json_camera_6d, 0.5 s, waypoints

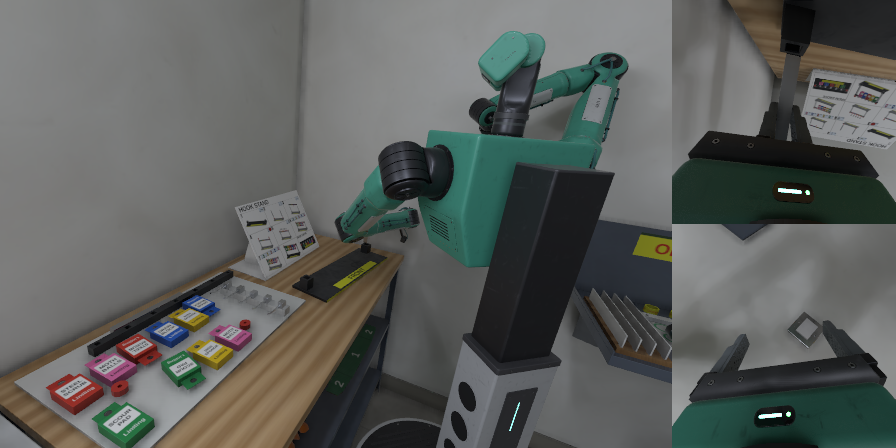R 607 -263 1140, 64 46 62, -73 62 29, 110. L 160 15 1487, -78 19 59, -56 22 -80, 19. Base. Camera 608, 9 -95 -31
{"right": {"position": [0.607, -0.263, 1.140], "rotation": [0.245, 0.639, -0.729, -0.732, 0.615, 0.293], "gripper": 0.110}, "left": {"position": [0.160, 0.015, 1.487], "rotation": [0.278, 0.958, 0.064, -0.557, 0.215, -0.802], "gripper": 0.019}, "base": [0.000, 0.000, 0.000]}

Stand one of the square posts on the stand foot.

{"right": {"position": [0.608, -0.263, 1.140], "rotation": [0.246, 0.640, -0.728, -0.731, 0.615, 0.294], "gripper": 0.110}, "left": {"position": [0.160, 0.025, 1.490], "rotation": [0.279, 0.958, 0.066, -0.564, 0.219, -0.796], "gripper": 0.000}, "base": [0.000, 0.000, 0.000]}
